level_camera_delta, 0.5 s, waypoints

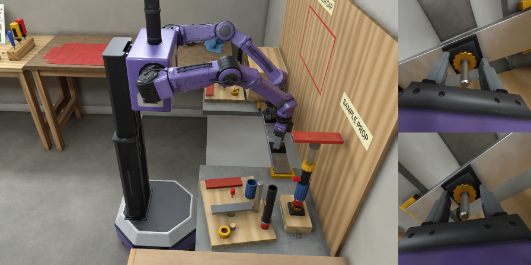R 381 945 1185, 0 100 0, 44 0 90, 57. L 391 946 1425, 0 100 0, 57 0 82, 57. Base. Camera 1808, 1 60 80, 100 -1 0

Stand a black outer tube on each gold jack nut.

R493409482 L497408512500500500500
